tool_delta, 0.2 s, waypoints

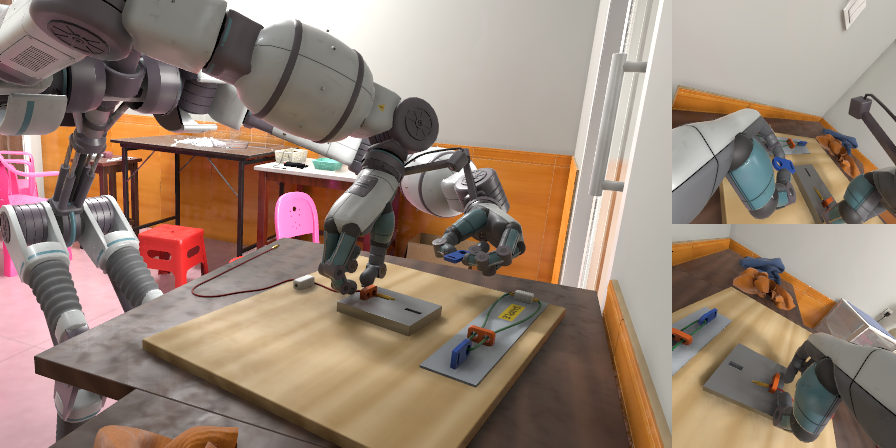R 45 267 716, 1 100 -2, -66 -1 -75, 7, tips 24 39 133, 27 78 136, 9 54 93. L 193 232 759, -71 37 -60, -64 0 77, 8, tips 25 -37 133, 27 -74 135, 9 -56 78. Base. Camera 1078, 1 24 97, 100 -6 0

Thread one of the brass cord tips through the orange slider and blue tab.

R508499483500500500501t500500500i500500500m500500500 L500500500500499500492t500495498i501506498m500501500 B500500500
